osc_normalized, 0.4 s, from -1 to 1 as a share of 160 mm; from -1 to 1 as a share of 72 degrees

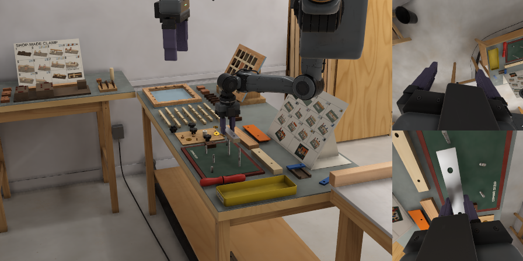R 376 -320 122, 0 0 -100, 86 51 0, 30. L 371 466 632, 0 0 -100, 0 -100 0, 94. Base. Camera 62 1597 883, 21 -91 -36, -98 -22 -2

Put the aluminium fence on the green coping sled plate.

[0.253, 0.079, -0.223, -0.002, 0.003, -0.007, 1.00, 0.000, 0.000, 0.000, 0.000, 0.000, 0.000, -1.00, 0.000, 0.000, 0.000]
